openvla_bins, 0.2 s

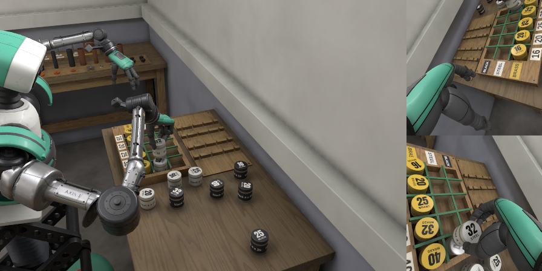R -154 21 1186, 0 85 53, 42 -48 77, 39, tips 15 19 125, 24 73 125, 5 73 125, -10 43 56, -22 42 51. L -337 -219 1473, -1 85 53, -91 -22 35, 93, tips 15 7 124, 24 -101 126, 7 -101 125, -10 -40 66, -21 -39 60. Base. Camera 1642, -1 -84 -54

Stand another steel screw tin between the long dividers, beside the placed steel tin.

119 120 145 128 128 128 65 128 128 128 128 128 128 128 128 128 128 128 128 128 128 128 128 128 128 128 128 128 248 128 128 128 128 128 128 128 128 128 128 128 128 128 128 128 128 128 128
